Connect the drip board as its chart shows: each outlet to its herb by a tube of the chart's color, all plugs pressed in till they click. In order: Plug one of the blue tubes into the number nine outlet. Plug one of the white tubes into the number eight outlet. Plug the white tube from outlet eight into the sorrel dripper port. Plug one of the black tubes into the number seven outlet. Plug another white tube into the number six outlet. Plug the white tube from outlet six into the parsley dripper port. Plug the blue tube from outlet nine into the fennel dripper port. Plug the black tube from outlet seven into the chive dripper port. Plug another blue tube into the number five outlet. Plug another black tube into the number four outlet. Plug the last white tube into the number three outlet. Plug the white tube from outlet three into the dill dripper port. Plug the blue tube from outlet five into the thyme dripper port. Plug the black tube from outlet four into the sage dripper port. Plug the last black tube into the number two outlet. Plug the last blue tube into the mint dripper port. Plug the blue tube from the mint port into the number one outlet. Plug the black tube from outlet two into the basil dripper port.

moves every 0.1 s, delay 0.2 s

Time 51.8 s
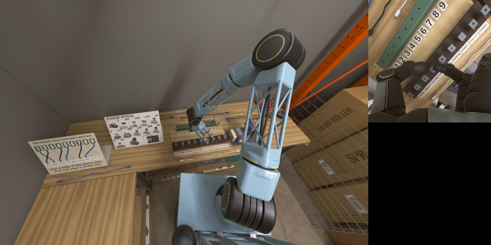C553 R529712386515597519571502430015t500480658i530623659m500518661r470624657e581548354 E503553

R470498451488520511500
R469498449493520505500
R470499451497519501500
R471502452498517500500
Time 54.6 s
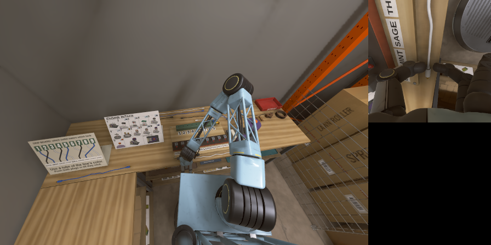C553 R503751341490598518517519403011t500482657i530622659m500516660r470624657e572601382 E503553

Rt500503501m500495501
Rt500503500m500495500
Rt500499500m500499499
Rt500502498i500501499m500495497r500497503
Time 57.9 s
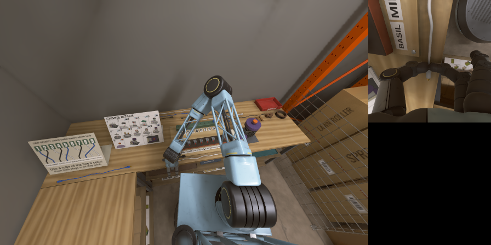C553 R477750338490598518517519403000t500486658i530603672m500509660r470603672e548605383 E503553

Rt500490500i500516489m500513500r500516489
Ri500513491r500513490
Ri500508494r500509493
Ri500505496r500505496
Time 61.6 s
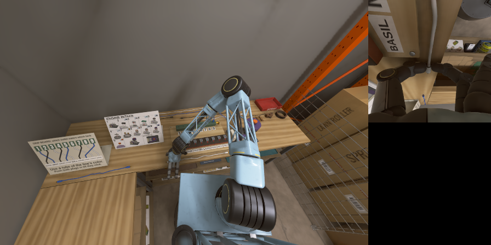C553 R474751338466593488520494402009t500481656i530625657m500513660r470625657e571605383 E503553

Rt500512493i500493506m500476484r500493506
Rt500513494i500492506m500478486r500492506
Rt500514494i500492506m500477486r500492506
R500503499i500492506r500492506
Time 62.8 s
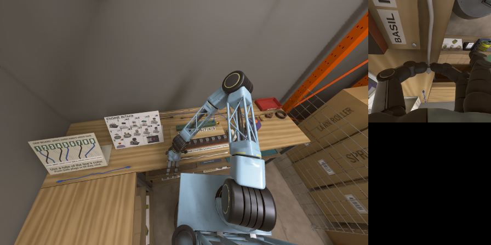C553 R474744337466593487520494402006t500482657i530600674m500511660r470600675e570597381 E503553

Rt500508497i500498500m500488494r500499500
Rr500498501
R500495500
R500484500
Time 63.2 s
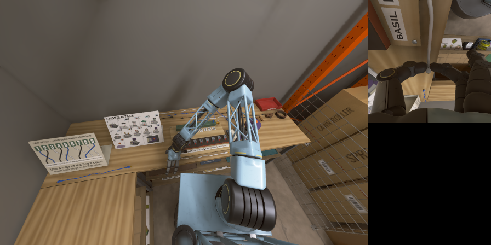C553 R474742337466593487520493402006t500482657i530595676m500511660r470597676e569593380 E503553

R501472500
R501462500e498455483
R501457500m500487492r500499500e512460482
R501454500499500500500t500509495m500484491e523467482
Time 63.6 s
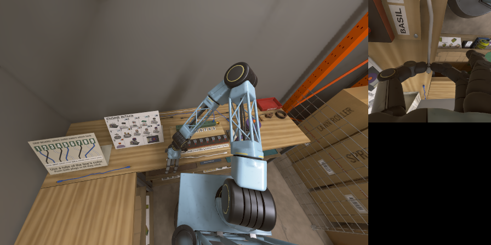C553 R474734338466593487520494402006t500482657i530595676m500512661r470595676e569585378 E503553

R502452501t500511494m500482489e521462478
R502453500t500512493m500479487e516459475
R502453499t500514492m500477485e521464474
R503448501t500516490m500475482e532472474
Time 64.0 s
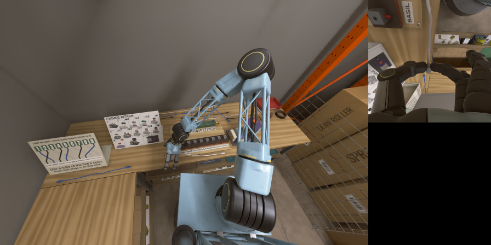C553 R475713338466593487520493402006t500482657i530595676m500512661r470594676e575568369 E503553

R504443501e540478473
R505440500e544484473
R504438500e544489474
R505437501e542492475
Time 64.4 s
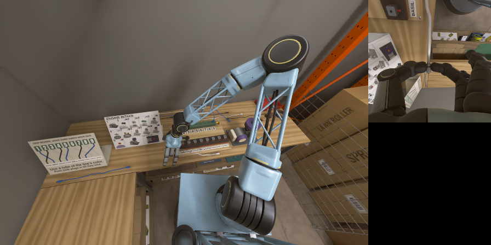C553 R476689338466593487520494402006t500482658i530595676m500512661r470594676e587553357 E503553

R505438502e538495476
R504438502499500501500e534497477
R504437502e530498478
R505437502e526499480
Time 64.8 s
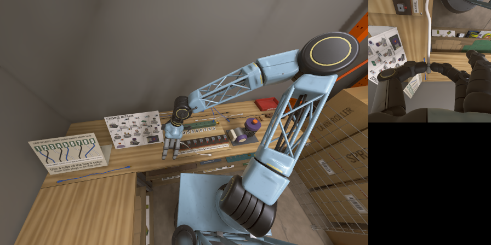C553 R479662338466593487520494402006t500482658i530595676m500512661r470594676e604548344 E503553

R506437501e521499483
R505437502501498500500e516497484
R505438504505494499500
R504442506512488497500t500517490m500474482
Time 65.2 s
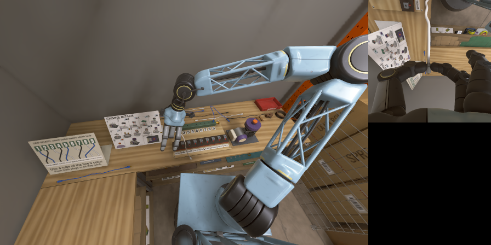C553 R481634339466593488520494402005t500483657i530595676m500511660r470594676e616546334 E503553

R503448509518482495500
R502457513522478493500
R502465516523476491500
R501474519523476489500
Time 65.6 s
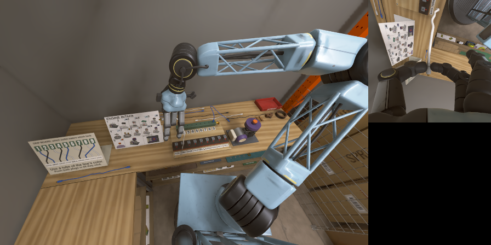C553 R483611342471596501540513409005t500483658i530595676m500511661r470594676e618542328 E503553

R500482522523476487500
R500489526522477485500
R500493529521477484500
R499496533520478482500
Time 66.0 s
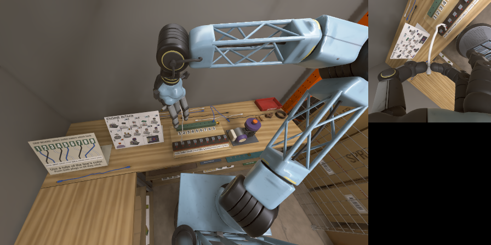C553 R484601351483595525572530438005t500483658i530595676m500511661r470594676e612537327 E503553

R498499536520478480500
R496500539519479479500
R497500540518480478500
R497500541517480476500
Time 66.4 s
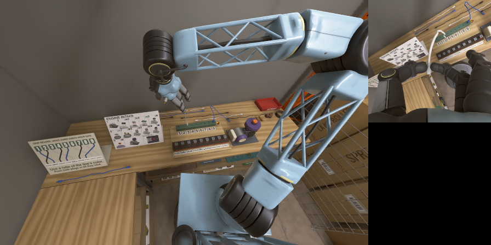C553 R484600366496588548595519475005t500483658i530595676m500511661r470594676e603533328 E503553

R497501541516481475500
R496501541515483473500
R496501542514484472500
R496501542513485471500
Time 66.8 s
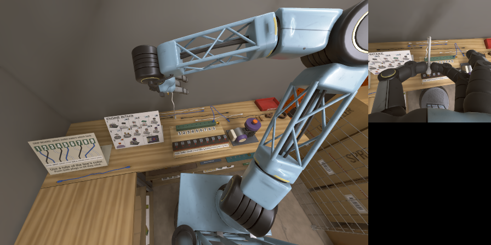C553 R482600384508574567599485504005t500483658i530595676m500511661r470594676e591527327 E503553

R498502543513487471500
R498505543511489470500
R499509542510490470500e465506516
R500516540509491470500e468512523
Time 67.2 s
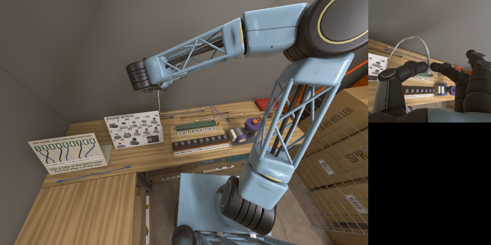C553 R481601402521554582580443517005t500483658i530595676m500511661r470594676e575523327 E503553

R503522537508493471500e469517526
R505526533507495472500e470520528
R505529530506496473500e471522528
R506528528505498477500e470518521
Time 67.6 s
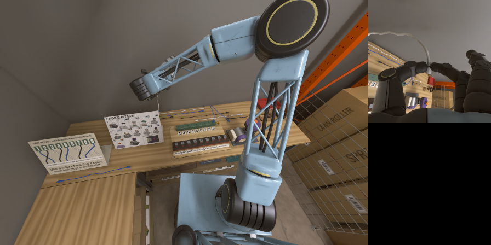C553 R481608419531533589545412517005t500483658i530595676m500512661r470594676e561527336 E503553

R507524525504499481500
R507518520503499485500
R509513517502500489500
R511511512501500494500
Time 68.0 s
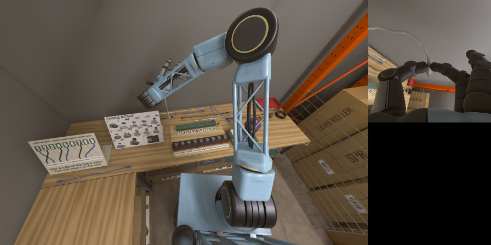C553 R484618430536516592513402512005t500483658i530595676m500512661r470594676e549535345 E503553

R511509507501500497500
R509506502t500515490i500499501m500475483
R507503500t500512492i500497502m500480488r500497501
R505500499t500509495i500495502m500485492r500496502
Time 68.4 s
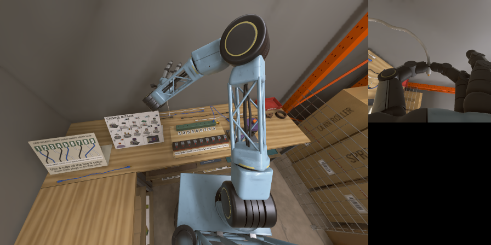C553 R488623435537511592505401510005t500483658i530595676m500512661r470594676e547539349 E503553

R504499498500500500500t500508495i500497501m500487493r500498501
R503500498i500501500r500501500
R503500499i500503499r500502499
hold
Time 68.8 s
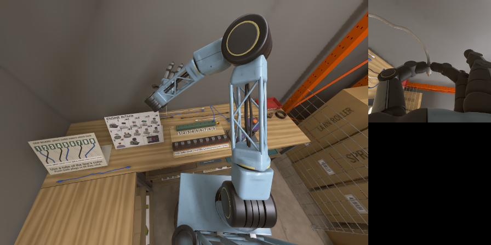C553 R490623435537511592504401510005t500483658i530591678m500512661r470592678e548539349 E503553

hold
hold
hold
hold
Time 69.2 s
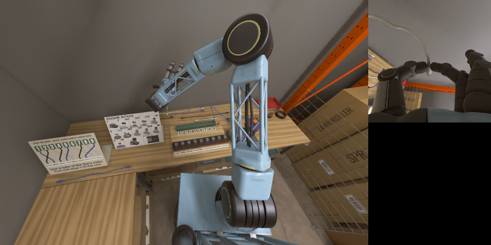C553 R491623434537511592504401510005t500483658i530594677m500512661r470593677e549538348 E503553

hold
hold
hold
Re494496494
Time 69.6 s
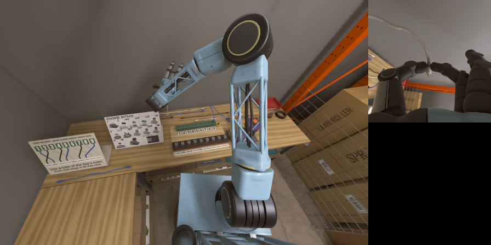C553 R491623434537511592504401510005t500483658i530594677m500512661r470593677e549538348 E503553

Re487490488
R500499499t500509495i500501499m500485492r500501499e483487485
Rt500511494m500483490e483488485
Rt500512493m500480488e483489484
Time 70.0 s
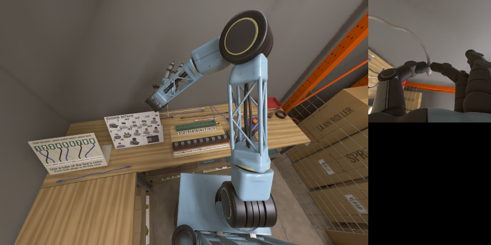C553 R491623434537511592504401510005t500483658i530594677m500512661r470593677e546536346 E503553

Rm500481489e483490484
Rm500480488e484491485
Rt500514491m500478486e484492486
Rt500515490m500476484e484492486
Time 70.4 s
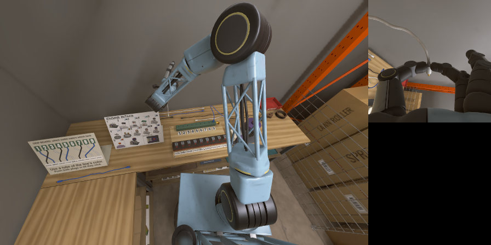C553 R491623434537511592504401510005t500483658i530594676m500511661r470594676e539531339 E503553

Rt500514491i500499501m500478486r500500501e485493486
R500499499t500512493m500480488r500499501e485494486
Rt500514491m500478486e485494486
Rt500511493i500498501m500483489r500498501e487495488
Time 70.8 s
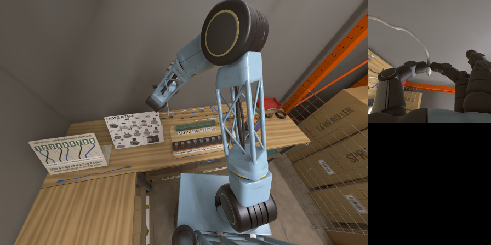C553 R491623434537511592504401510005t500483658i530594676m500511661r470595676e532528333 E503553

Rt500508495m500487492
hold
Ri500501500r500501500
Ri500501499r500501499
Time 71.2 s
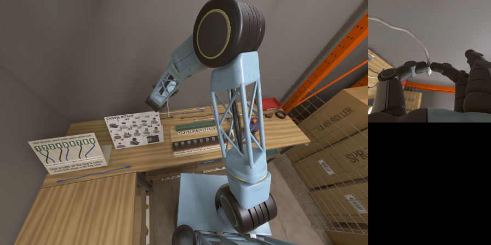C553 R491623434537511592504401510005t500483658i530593677m500511661r470593677e527526329 E503553

Ri500501499
hold
hold
hold
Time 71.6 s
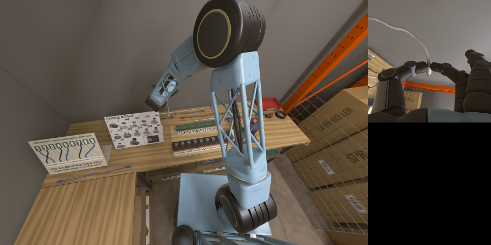C553 R491623434537511592504401510005t500483658i530593677m500511661r470593677e527526329 E503553

hold
hold
hold
hold
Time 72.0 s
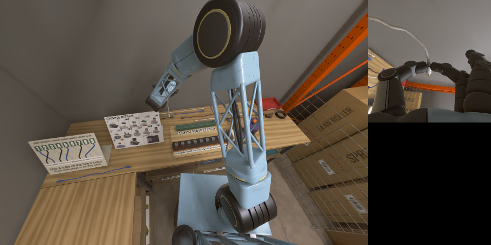C553 R491623434537511592504401510005t500483658i530594676m500511661r470594676e527526329 E503553

hold
R502512495
R502523491
R502524492
R502519493
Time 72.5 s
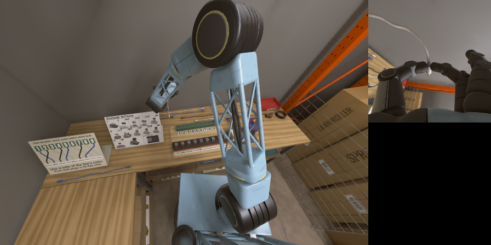C553 R491627433537511592504401511005t500483658i530594676m500511661r470594676e526527330 E503553

R502514494
R502511496
R501510497
R502509497
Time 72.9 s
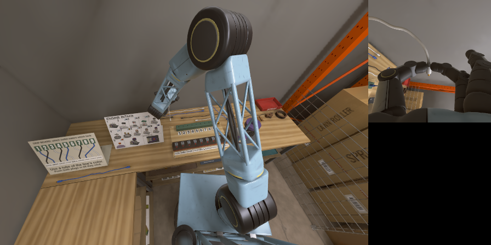C553 R492634430537511592504401510005t500483658i530594676m500511661r470594676e524531334 E503553

R502508497500501500500
R503508498
R504510498500501500500
R507513498500502500500
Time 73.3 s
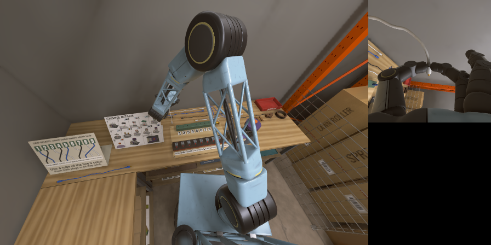C553 R492638429538511592504401510005t500483658i530594676m500511661r470594676e522533336 E503553

R515520501499503500500
R525527504498504500500
R535533505498506500500
R540535503498508501500
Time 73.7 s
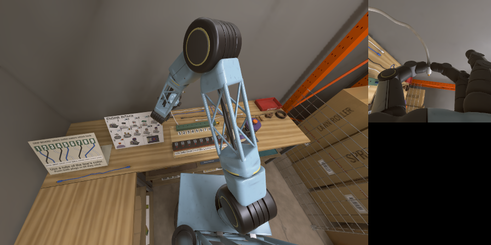C553 R498646429541512590504401511005t500483658i530594676m500511661r470594676e521536339 E503553

R540537495499509502500
R538538487500510505500t500509494i500501500m500485491r500501500
R535539483506511514500
R533539483513513522500t500511494m500483490
